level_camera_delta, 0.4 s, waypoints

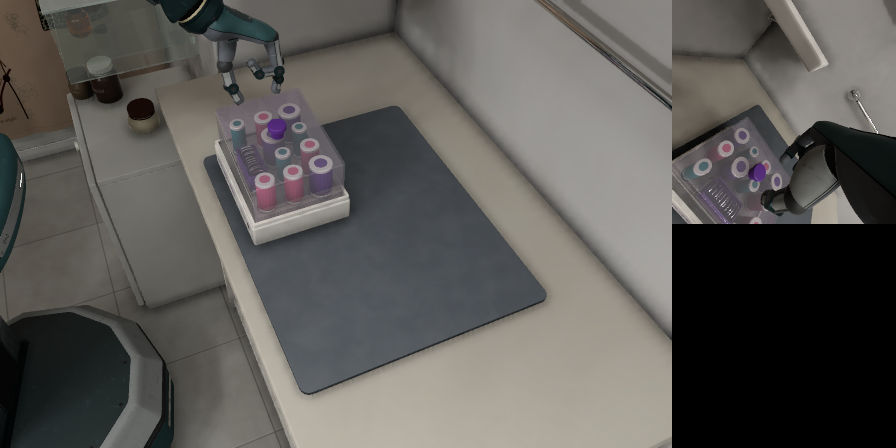R -110 556 739, 9 98 -18, 89 0 45, 27, tips 15 17 125, 15 75 126, 7 44 74. Base. Camera 773, 1 76 65, 100 -1 0

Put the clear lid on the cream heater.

R524543504500500500494t500504500i500496500m500500499 B500500500
